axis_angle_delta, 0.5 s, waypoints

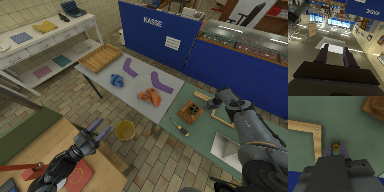R 316 -750 26, 0 0 -100, 65 76 0, 26. L 410 88 431, 42 -90 9, 91 42 0, 48. Base. Camera 222 -28 877, 48 -22 -85, -42 -91 0

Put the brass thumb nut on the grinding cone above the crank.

right position: 0.1 -0.1 8.8; rotation: -0.39 0.42 0.82 0.2; gripper: 0.0
left position: 0.0 -0.1 0.0; rotation: -0.99 -0.14 -0.06 0.1
base: 0.0 0.0 0.0
